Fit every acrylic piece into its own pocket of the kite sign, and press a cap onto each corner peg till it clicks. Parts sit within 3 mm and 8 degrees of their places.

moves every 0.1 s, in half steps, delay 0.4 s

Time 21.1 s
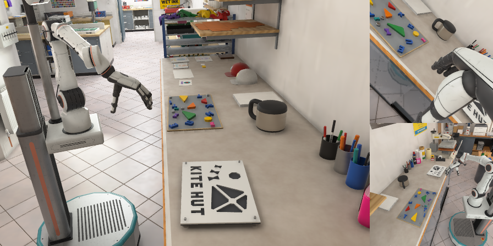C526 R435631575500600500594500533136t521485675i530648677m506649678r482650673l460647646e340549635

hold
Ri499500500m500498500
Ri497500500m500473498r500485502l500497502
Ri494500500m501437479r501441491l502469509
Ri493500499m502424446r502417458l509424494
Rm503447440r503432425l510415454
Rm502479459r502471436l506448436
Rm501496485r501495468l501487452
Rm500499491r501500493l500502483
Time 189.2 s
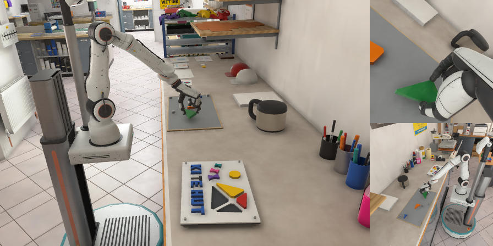C526 R507674655500600500599500513036t521526676i521606678m509561593r486558583l470558575e407549600

R515498370498508500500
R515496378498508500500
R513496382496508498500
R513496386496508498500
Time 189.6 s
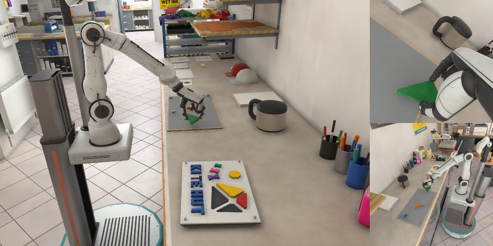C526 R510672632500600501600500508037t521526676i521606678m509562591r486559580l469559573e399548592

R511498388496506500500
R513498384498506500500
R513498382498508500500
R513500378496508500500t500513498i502487498m500501499r500501499
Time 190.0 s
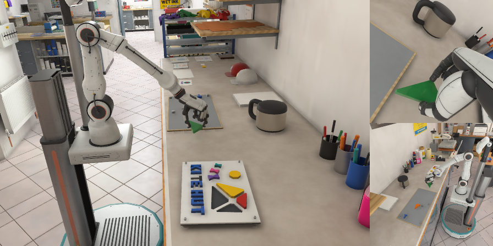C526 R513672603501600501600499502037t521526676i521606678m509563590r485560580l469559572e396548591

R513500374496508500500
R513502370496508500500
R513502370498508500500
R515502370498508500500
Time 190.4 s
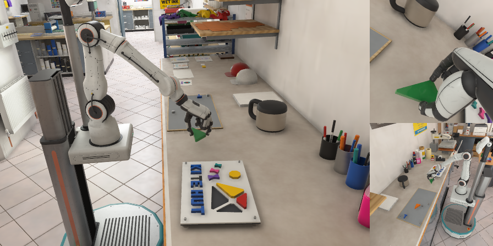C526 R516672579501600502600500496037t521526676i521606678m509563590r485560580l469559572e399548590

R515500370496508500500
R513498374496508500500
R513498374498508500500
R515498372498508500500
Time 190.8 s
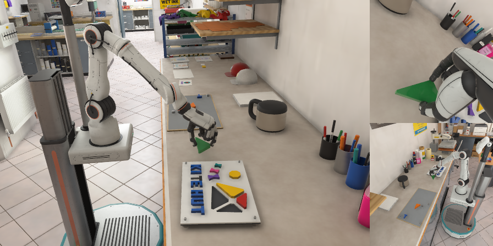C526 R520672551500600501600500491037t521526676i522606678m509564589r486561579l469559572e407549585

R515498372496510500500
R513498374496510498500
R513498376498508498500
R515500378498508498500
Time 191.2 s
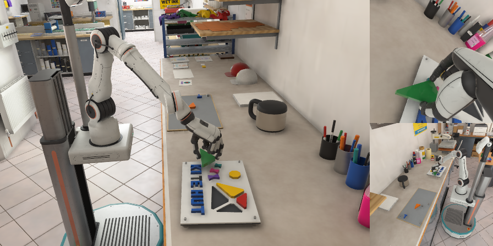C526 R523672523500600501599500485037t521526676i522606678m509564589r486561579l469559572e417553575

R515504382496508500500
R514508392496508500500
R510510414498506498500
R507512436
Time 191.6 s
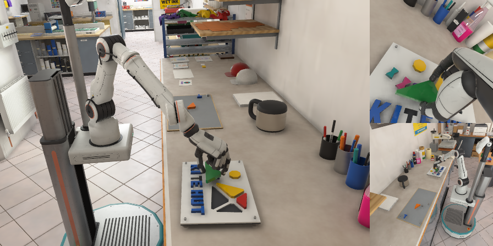C526 R526672495500600501598500479037t521526676i522606678m509564589r486561579l469559572e425559562

R505512464496502498500
R504510484
R502502496
hold
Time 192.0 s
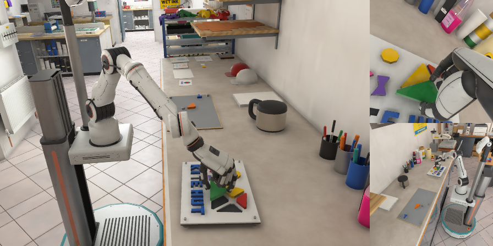C526 R529675475500600501597501475037t521526676i522606678m509564589r486561579l469559572e432569548

hold
hold
hold
hold
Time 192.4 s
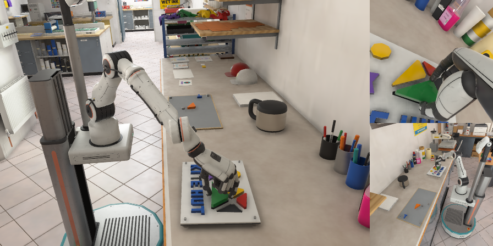C526 R530677469500600500597500474037t521526676i522606678m509564589r486561579l469559572e434572545

R498496504
R498496506
R498496506
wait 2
R498498502t502513499
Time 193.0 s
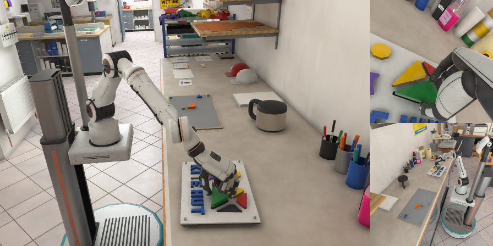C526 R530677470500600500597500474037t521526676i522606678m509564589r486561579l469559572e434572545

R498500502502502500500
R498504504
R498506504
R498506502
R498506502
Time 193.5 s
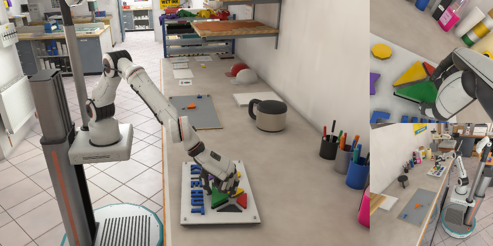C526 R530677470500600500597500474037t521526677i522606678m509564589r486561579l469559572e434571545

R498506502
hold
hold
hold
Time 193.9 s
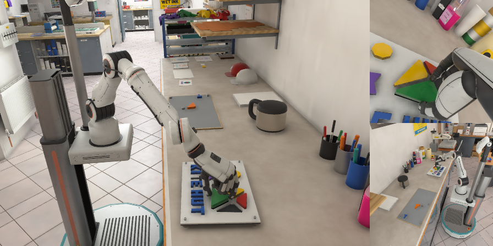C526 R530679470500600501596500473037t522526677i522606678m509564589r486561579l469559572e434572545

hold
R498500502
hold
hold
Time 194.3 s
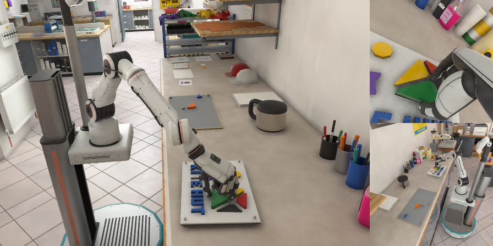C526 R530680470500600501596500473037t522526677i522605678m509564589r486561579l469559572e434572545

hold
R498496502
R498492502
hold
